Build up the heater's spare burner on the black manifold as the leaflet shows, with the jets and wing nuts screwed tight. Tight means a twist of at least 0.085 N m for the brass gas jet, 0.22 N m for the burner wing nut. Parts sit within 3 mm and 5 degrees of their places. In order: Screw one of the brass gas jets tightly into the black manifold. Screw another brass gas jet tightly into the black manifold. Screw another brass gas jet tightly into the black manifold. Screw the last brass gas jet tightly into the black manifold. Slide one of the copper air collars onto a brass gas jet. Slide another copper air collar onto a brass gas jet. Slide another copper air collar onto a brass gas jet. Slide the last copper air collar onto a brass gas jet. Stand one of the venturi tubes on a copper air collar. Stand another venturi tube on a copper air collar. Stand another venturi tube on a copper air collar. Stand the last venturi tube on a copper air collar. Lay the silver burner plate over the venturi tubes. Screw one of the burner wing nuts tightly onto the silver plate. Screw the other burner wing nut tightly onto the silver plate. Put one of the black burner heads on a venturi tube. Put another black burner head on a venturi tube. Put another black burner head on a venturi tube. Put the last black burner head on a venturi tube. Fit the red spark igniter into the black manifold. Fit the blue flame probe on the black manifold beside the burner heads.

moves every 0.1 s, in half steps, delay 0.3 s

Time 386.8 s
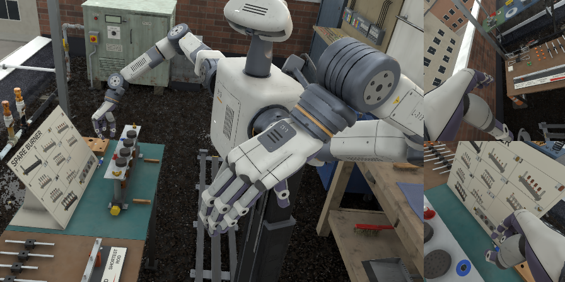C531 R411707582530591471412515455012t515528624i515566626m506543574r490540566l479539559e480611626 L521585346500600500593500537096t515512623i521394624m504394625r487393622l472396602e608575388

R477538535511528502500
R479538532512528500500
R482538527512526500500
R483536522512526500500
R487538515512528500500
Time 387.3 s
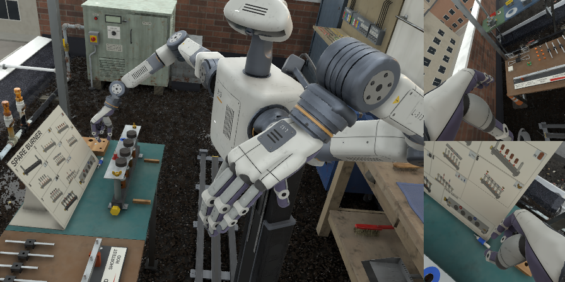C531 R404717592523594473404518480012t515528624i515566626m506543574r490540566l479539559e480618626 L521585346500600500593500537096t515512623i521394624m504394625r487393622l472396602e608575388

R491538508511528502500
R496538500511528502500
R499538490512526500500
R503538483512526500500
R506532481511522502500
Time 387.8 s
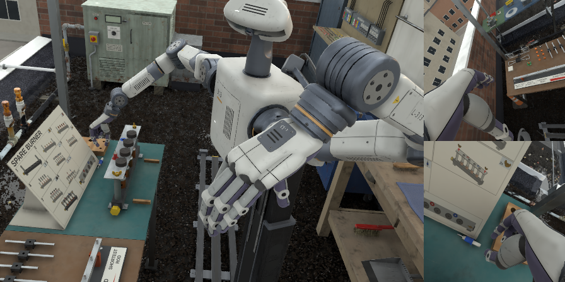C531 R401728596517596478402519506012t515528624i515566626m506543574r490540566l479539559e480627625 L521585346500600500593500537096t515512623i521394624m504394625r487393622l472396602e608575388

R505522482508516502500
R503512490
hold
R500500500
hold
